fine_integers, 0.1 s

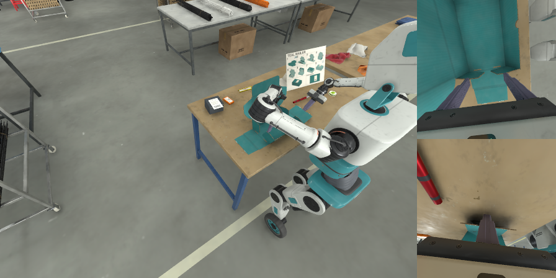R 438 -297 797, 1 64 -77, -100 2 0, 0. L 441 145 899, 0 0 -100, -100 3 0, 100. Base. Camera -32 857 1721, 53 -33 -78, -53 -85 -1
43790,-29656,79728,-17959,18366,6549,0,44124,14455,89903,21885,-22469,-14,10010,0,0,0

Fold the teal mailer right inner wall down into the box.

43797,-29649,79739,-17959,18361,6546,5,43644,14095,89403,22000,-22349,6,12610,0,9,4
